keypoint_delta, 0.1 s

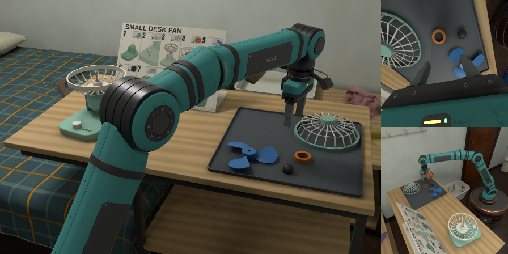R 288 582 1101, -3 100 2, -58 0 -82, 72. Base. Camera 1506, -1 49 87, 100 2 0

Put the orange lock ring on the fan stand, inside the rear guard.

R531548492504501498508501495 B500500500
